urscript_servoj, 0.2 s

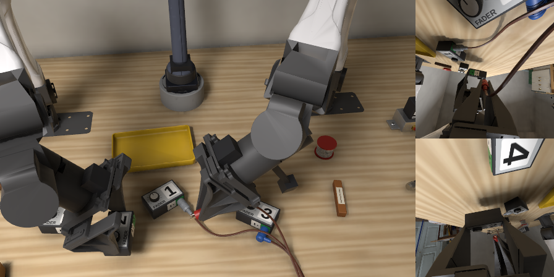R joints 17 8 115 38 52 -59, 371 -126 57, 6 66 -75, -99 12 2, 64. L joints 31 8 117 13 52 -35, 372 13 86, 13 -80 -59, 99 15 1, 13. Camera 709 -21 593, -69 8 -72, 11 99 0
servoj([0.3002, 0.1398, 2.0047, 0.6677, 0.9142, -1.0322]) # right
rq_move(37) # right
servoj([0.5433, 0.1406, 2.0362, 0.2330, 0.9071, -0.6182]) # left
rq_move(212) # left

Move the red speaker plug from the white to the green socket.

servoj([0.3040, 0.1406, 1.9952, 0.6649, 0.8863, -1.0348]) # right
rq_move(71) # right
servoj([0.5427, 0.1153, 2.0553, 0.2243, 0.9003, -0.6213]) # left
rq_move(246) # left
